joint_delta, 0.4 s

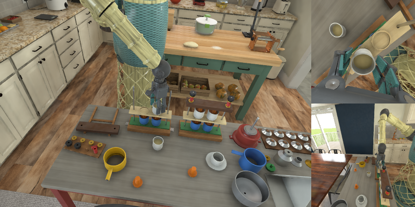R joints 127 14 41 113 -62 -45 -32, 637 3 1014, 0 1 -100, -97 -23 0, 66. Torso joints 735. Camera 1343 -193 1674, -73 19 -66, 19 98 7

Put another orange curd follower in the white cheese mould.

R512512514500512478488500
